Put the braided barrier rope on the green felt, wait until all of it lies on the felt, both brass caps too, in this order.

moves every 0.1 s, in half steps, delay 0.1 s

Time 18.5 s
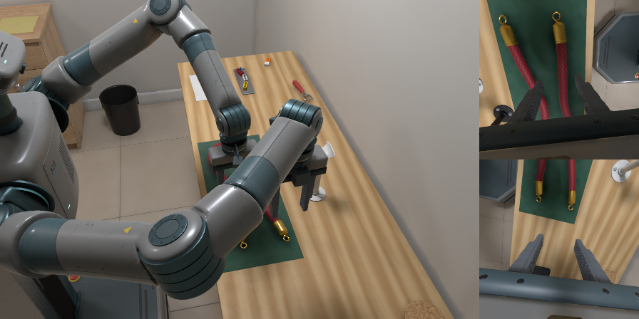C544 R526685402500600500596500528063e476622334 L494716451500600500404500472064e447607514

L486424648e432472616
L486432652
L487438654
L486446656
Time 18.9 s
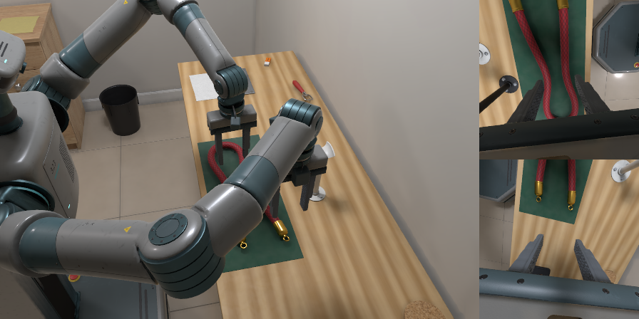C544 R526685402500600500596500528063e476622334 L492704474501600499404500472064e436603533

L487454658e429506600
L487462654e434524602
L488470647e441538598
L490480632
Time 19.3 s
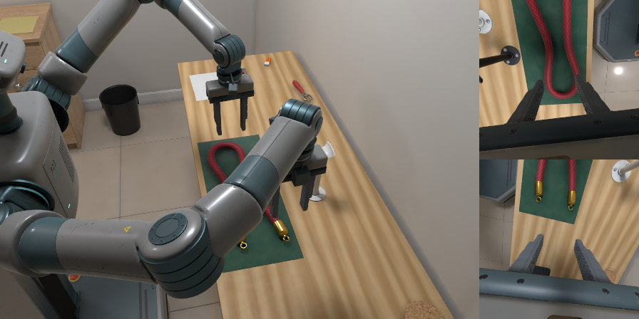C544 R526685402500600500596500528063e476622334 L491697498500600499404500472064e424605550

L491486616e459546574
L492492593e471546559
L493496571e480540546
L495498545
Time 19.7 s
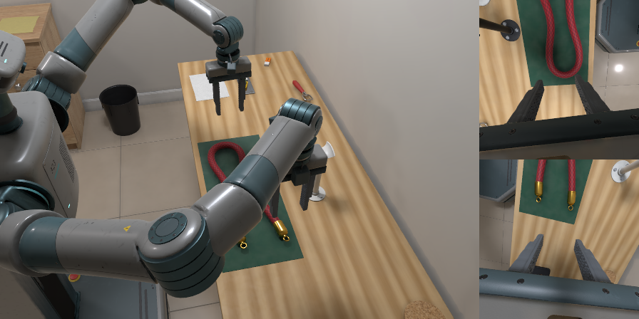C544 R526685403500600500596500528063e476622334 L490695516500600499404500472064e418612561

hold
hold
hold
hold
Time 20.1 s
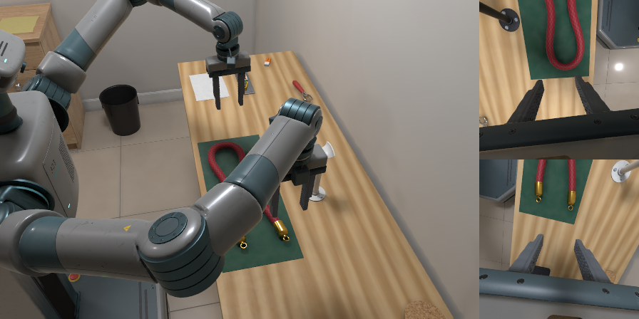C544 R526685403500600500596500528063e476622334 L489695520500600500404500472064e417613563

hold
hold
hold
L498498496
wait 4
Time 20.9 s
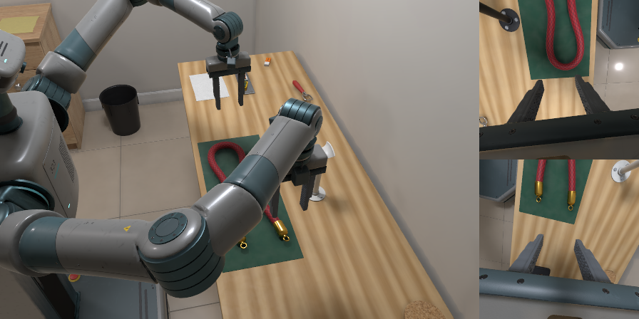C544 R526685403500600500596500528063e476622334 L489695520500600500404500472064e417613563

hold
hold
hold
hold
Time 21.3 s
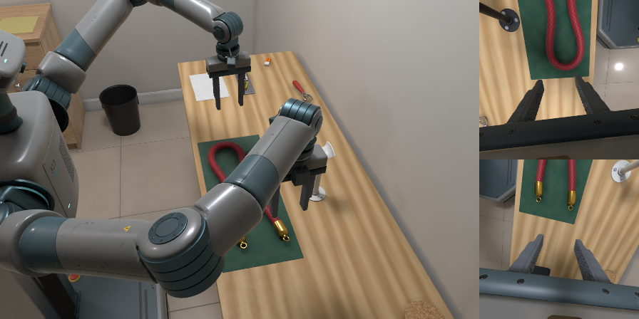C544 R526685403500600500596500528063e476622334 L489695520500600500404500472064e417613563

hold
hold
hold
hold
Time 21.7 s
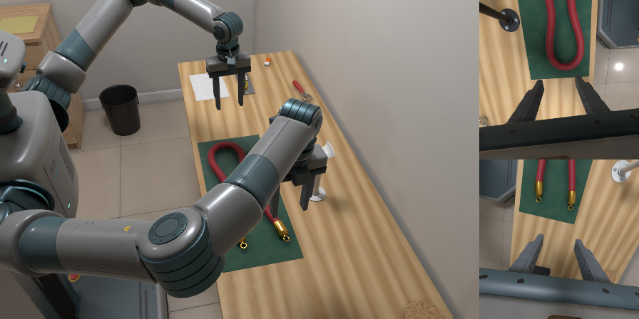C544 R526685403500600500596500528063e476622334 L489695520500600500404500472064e417613563

hold
hold
hold
hold
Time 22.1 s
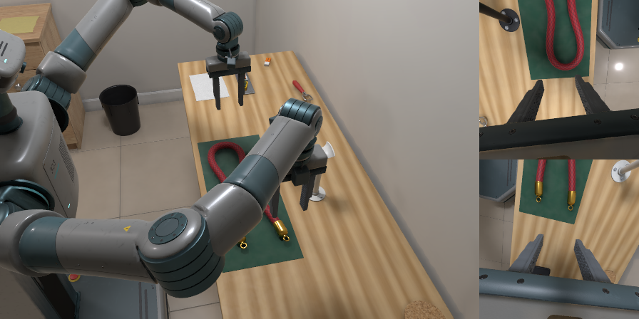C544 R526685403500600500596500528063e476622334 L489695520500600500404500472064e417613563

done
